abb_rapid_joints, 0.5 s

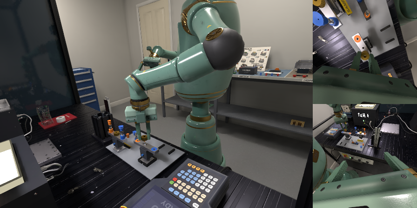R joints 9 55 -25 138 -118 60 -52, 321 -109 296, 23 82 -53, 97 -19 13, 110. L joints -25 70 -4 123 82 -89 159, 256 408 125, 0 0 -100, -99 -17 0, 23. Torso joints 455. Base. Camera 109 954 450, 15 -93 -33, -99 -13 -8
T_ROB_R: MoveAbsJ [8.7,54.9,-25.3,137.6,-118.4,59.6,-52.1], vmax, fine, tool0;
T_ROB_R: g_MoveTo 110.0;
T_ROB_L: MoveAbsJ [-24.7,70.3,-3.7,122.5,82.5,-88.5,158.8], vmax, fine, tool0;
T_ROB_L: g_MoveTo 23.4;
Set_torso [455.0];
Set_base [0.0,0.0,0.0];

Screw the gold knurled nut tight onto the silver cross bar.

T_ROB_L: MoveAbsJ [-22.6,67.3,-7.0,119.9,79.5,-87.9,155.0], vmax, fine, tool0;
T_ROB_L: g_MoveTo 0.4;
Set_base [0.1,0.3,0.0];
